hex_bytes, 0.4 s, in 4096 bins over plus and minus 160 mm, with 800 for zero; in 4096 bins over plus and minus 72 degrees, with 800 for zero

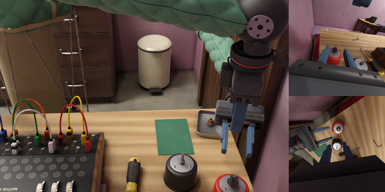R 179 400 472, -1 100 0, -25 -1 -97, 35. L 207 520 503, -23 26 -94, -97 0 24, 44. Camera 1399, 0 59 81, 100 1 0

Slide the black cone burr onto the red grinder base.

done
